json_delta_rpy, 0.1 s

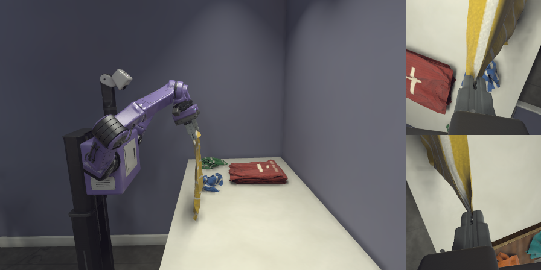R 460 -177 1213, 33 0 -94, 94 -1 33, 2. L 460 93 1193, 33 -1 -94, -94 1 -33, 2. Base. Camera 528 -1280 1456, -2 98 -21, 100 2 -3

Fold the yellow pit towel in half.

{"right": {"position": {"x": -0.8, "y": 0.1, "z": 1.4}, "grip": 0.00}, "left": {"position": {"x": 0.0, "y": -0.1, "z": 1.3}, "rotation": {"roll": -0.2, "pitch": -0.3, "yaw": 0.0}, "grip": 0.02}}
